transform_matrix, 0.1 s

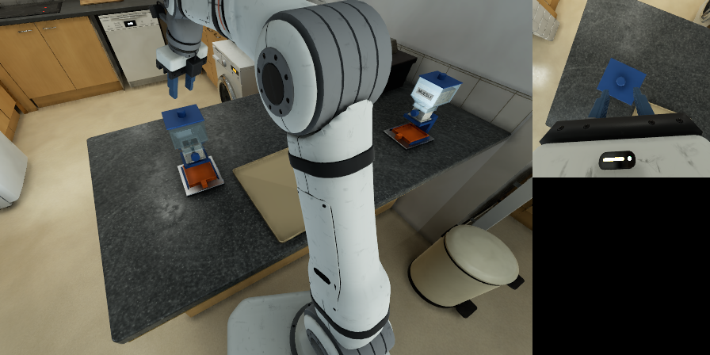R 605 300 1268, 26 32 -91, 76 -65 -1, 43. Camera 2 141 1568, 66 -7 -74, -11 -99 0
matrix: 0.595 0.761 0.259 0.605 0.692 -0.649 0.316 0.300 0.408 -0.009 -0.913 1.268; gripper: 0.043

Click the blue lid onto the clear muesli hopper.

matrix: 0.596 0.761 0.257 0.604 0.693 -0.649 0.315 0.298 0.407 -0.009 -0.914 1.274
